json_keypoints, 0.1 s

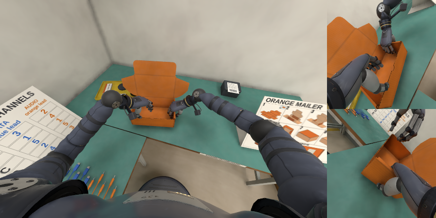R 541 -30 29, -1 10 -99, -8 99 10, 3, tips 17 40 122, 22 59 125, 4 58 125, -12 58 121, -27 59 108. L 475 136 139, 6 -4 -100, -73 67 -8, 52, tips 15 -13 124, 21 -81 125, 4 -81 125, -13 -81 121, -27 -83 109. Base. Head 5 52. Camera 126 6 630, 62 5 -78, 8 -100 0
{"right": {"points": [542.2, -42.5, 148.4, 542.0, -41.9, 27.8, 540.2, -18.8, 30.2], "thumb": [17.0, 40.4, 122.4], "index": [21.6, 58.9, 124.9], "middle": [3.8, 58.4, 124.8], "ring": [-12.2, 58.4, 120.8], "little": [-27.5, 59.2, 108.4]}, "left": {"points": [467.7, 140.6, 258.2, 448.9, 160.0, 135.8, 502.1, 111.1, 141.3], "thumb": [14.6, -13.3, 123.8], "index": [20.9, -80.7, 125.1], "middle": [3.6, -80.8, 125.3], "ring": [-12.7, -81.3, 121.2], "little": [-27.2, -83.4, 109.2]}, "base": [0.0, 0.0, 0.000], "head": [0.080, 0.902]}

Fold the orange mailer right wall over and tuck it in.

{"right": {"points": [541.9, -42.9, 148.6, 541.7, -40.3, 28.2, 540.1, -20.1, 30.3], "thumb": [19.4, 67.6, 107.9], "index": [19.9, 41.2, 117.2], "middle": [4.4, 50.3, 121.2], "ring": [-11.7, 57.1, 120.4], "little": [-27.4, 59.1, 108.4]}, "left": {"points": [459.4, 120.0, 257.1, 436.4, 135.9, 134.1, 500.6, 93.4, 140.9], "thumb": [14.6, -9.7, 123.8], "index": [20.9, -83.2, 125.1], "middle": [3.7, -83.3, 125.3], "ring": [-12.7, -83.4, 121.3], "little": [-27.2, -86.0, 109.2]}, "base": [0.0, 0.0, 0.001]}
